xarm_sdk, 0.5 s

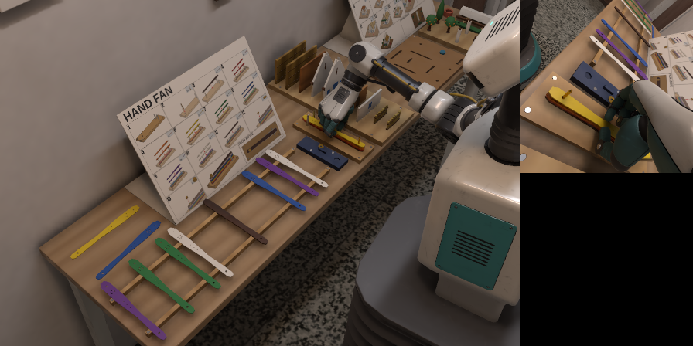R 456 -406 805, 8 0 -100, 16 99 1, 2, tips 17 33 107, 18 57 108, 6 44 71, -10 41 63, -22 39 57. Base. Camera -22 700 1866, 38 -58 -72, -84 -55 0
arm.set_servo_cartesian([455.7, -406.4, 805.1, 179.3, 4.5, 171.0])
arm.set_gripper_position(21)
arm.move_thumb(17.0, 33.1, 106.8)
arm.move_index(18.3, 57.5, 108.5)
arm.move_middle(6.3, 43.5, 70.7)
arm.move_ring(-9.7, 40.9, 62.7)
arm.move_little(-21.6, 39.2, 56.9)
base.move(0.0, 0.0, 0.0)

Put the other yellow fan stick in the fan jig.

arm.set_servo_cartesian([455.4, -406.8, 816.9, 179.3, 4.5, 170.7])
arm.set_gripper_position(101)
arm.move_thumb(17.1, 27.5, 106.8)
arm.move_index(17.3, 65.6, 108.5)
arm.move_middle(6.3, 43.5, 73.1)
arm.move_ring(-9.6, 40.8, 65.1)
arm.move_little(-21.6, 39.2, 58.4)
